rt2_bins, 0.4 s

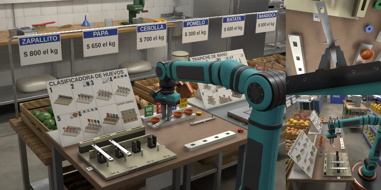R 585 53 100, 0 -1 -100, 88 47 0, 15. Camera -842 872 767, 85 -42 -32, -44 -90 0

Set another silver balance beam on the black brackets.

0 107 189 130 128 127 233 255
